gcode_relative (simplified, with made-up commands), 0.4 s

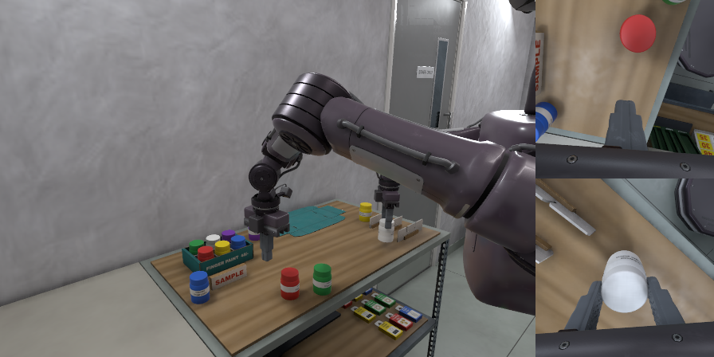R 339 -508 105, 0 1 -100, -36 93 1, 47. L 552 -25 159, 0 0 -100, -97 25 0, 0. Base. Camera 193 616 553, 47 -85 -26, -88 -48 -2

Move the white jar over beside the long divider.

T1 G91 G1 X-25.4 Y8.8 Z-22.4 A0.0 B0.0 C0.0 S40.8
